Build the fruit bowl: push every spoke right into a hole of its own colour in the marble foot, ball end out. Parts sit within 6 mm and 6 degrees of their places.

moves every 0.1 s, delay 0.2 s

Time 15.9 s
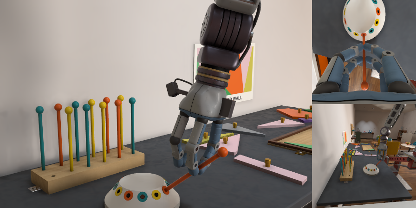C510 R515555403476597494559520578000t518493646i518506646m482510647r482490647e558411371

Rt500494500i500506500m500502499r500498499
Rt500491501i500510501m500506500r500494500
Rm500507500r500493500
hold
Rm500503500r500498500
Rm500501500
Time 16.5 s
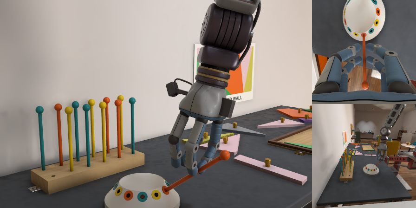C510 R515555403476597494559520578014t518484647i518515646m482515647r482485647e558411371

R500499500i500501500
R498491503
R496482507500498500500
R492473511503491500500
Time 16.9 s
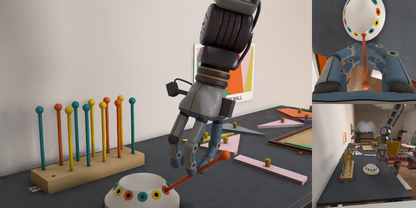C510 R515555403476597494559520578017t518484647i518516647m482517647r482483647e559410371

R488469512507483499500
R482471510510474497500
R477477508512467496500
R471486505512464494500
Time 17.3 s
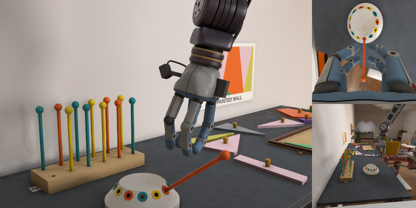C510 R512544408477597496545514588017t518484647i518517647m482517647r482483647e561407365

R467491503512464493500
R463496501512465491500
R462497500512465491500
R458498499512465490500
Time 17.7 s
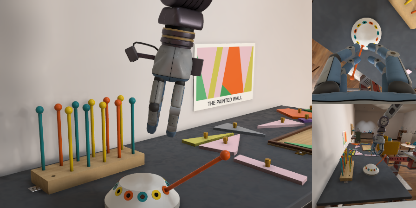C510 R500538410486599503497496600017t518484647i518517647m482517647r482483647e554408362

R457498498513466490500
R456499498514467490500
R456498499514467490500
R456499500515468489500
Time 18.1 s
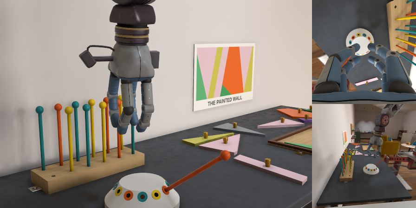C510 R483537410496598517448484584017t518484647i518517647m482517647r482483647e542413358

R457501502515468489500
R461505506516468488500
R466508511516468487500
R473513516514470486500
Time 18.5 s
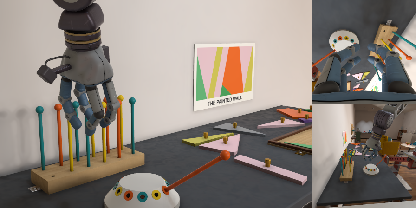C510 R465537411499593536414481547017t518484647i518517647m482517647r482483647e531421355

R480518521512473486500
R486520523510479489500
R491518523507485493500
R496514521503493496500
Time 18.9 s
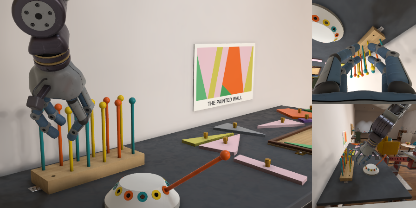C510 R455543419499585552400495506017t518484647i518517647m482517647r482483647e522430356

R498511516501498499500
R499506509
hold
hold
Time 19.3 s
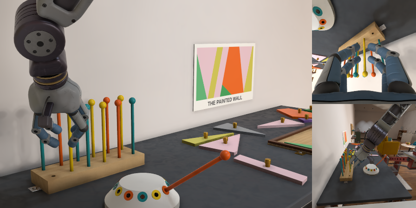C510 R453548427498583556400500496017t518484647i518517647m482517647r482483647e519435360

hold
R500503506500500499500
R499507511
R499511515
R499511515
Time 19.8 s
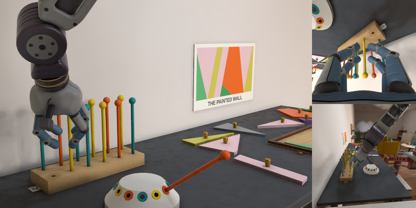C510 R453549429498583556400501496017t518484647i518517647m482517647r482483647e519437361

R499509515
R499507511
R499505507
R500502504
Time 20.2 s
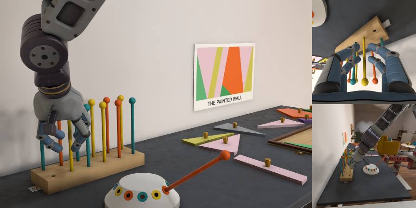C510 R452553435498583556400501496017t518484647i518517647m482517647r482483647e517441365

hold
R500500500
Rt500503500i500498500m500497500r500502500
R500500500499500499500t500506500i500495500m500494500r500506500
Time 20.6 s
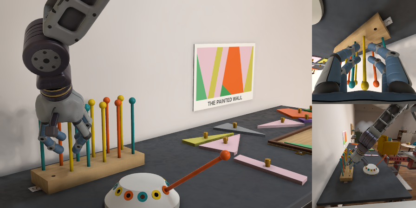C510 R452554436498583556400501496017t518484647i518517647m482517647r482484647e517441366

Ri500495500
R500500500500500500500t500506500i500495500m500494500r500506500
Rt500506500i500495500m500494500r500506500
Rt500506500i500495500m500494500r500506500
Ri500495500m500499499r500501499
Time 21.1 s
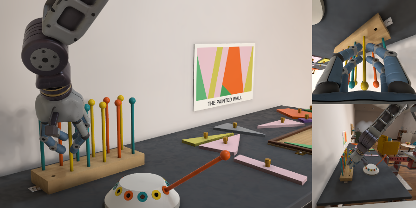C510 R452554436499583555400501496005t518491647i518511647m482511647r482489647e517442366

R500497500t500501499m500496498r500504498
R500493500t500504498i500494497m500491496r500509496
R500484500t500509496i500488494m500484494r500515494
R500477500i500489494m500485494
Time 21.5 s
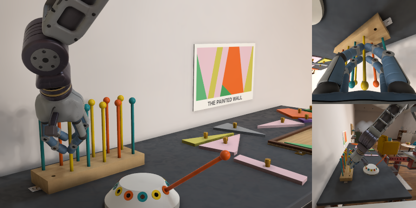C510 R452554436499583555400501496000t518494647i518508647m482511647r482490647e518441365

R500475500t500503498i500496498m500492497r500508497
R500478500i500497498
R500486500t500502498
hold
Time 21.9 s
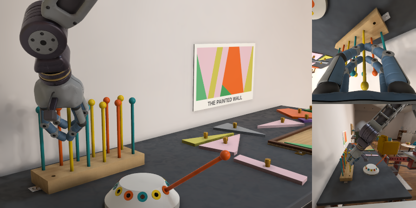C510 R452545436499583555400501496000t518495646i518508646m482509647r482491647e520436364

Rt500502499
hold
R501498499
R503492496500503501500i500497499
R506486492500507503500
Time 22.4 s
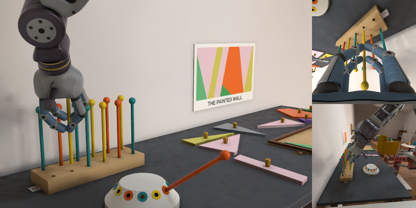C510 R452542436499583555400501496000t518495646i518508646m482510647r482491647e521435364

R513487483500514506500
R520492475500521509500
R525497468501526511500
R529499466501529513500
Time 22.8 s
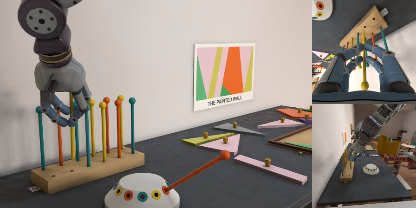C510 R456538431501583555401495510000t518495646i518508646m482510647r482491647e524429359

R531500464501529514500
R533500465502529515500
R534500464502528516500
R535499465502528516500
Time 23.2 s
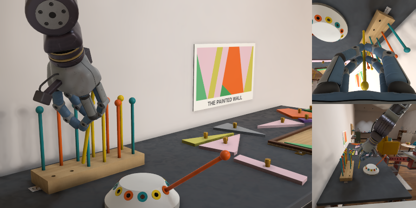C510 R468537417508583555415476547000t518495646i518508646m482510647r482491647e529421352

R536499465501528516500
R538500466501528516500
R539500467502528516500
R539502467502528516500
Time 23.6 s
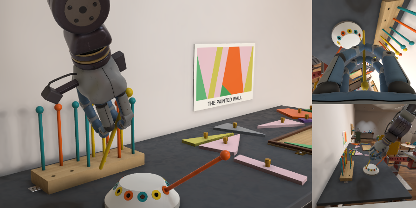C510 R483537402510583555447458574000t518495646i518508646m482510647r482491647e537413345

R538503467503528516500
R538503468503527515500
R535505469503525515500
R532507472502524515500
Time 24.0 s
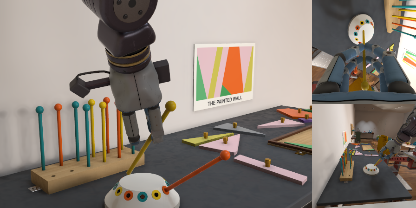C510 R499538389512583554489447584000t518495646i518508646m482510647r482491647e544407338

R525508477502520513500
R519508484502516510500
R509509493501510506500
R502510501500506503500
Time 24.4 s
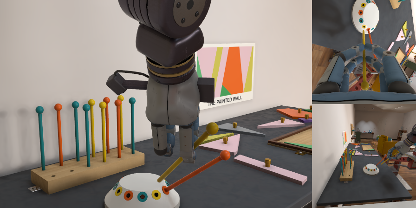C510 R511540378512583554525445580000t518495646i518508646m482510647r482491647e547404334

R496511508500503501500
R494510510
R496507507
hold
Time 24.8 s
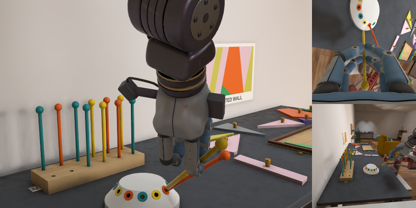C510 R512544379512584554534446577000t518495646i518508646m482510647r482491647e543407336

hold
hold
R497503504501500501500
R494507508
R493510511501501500500
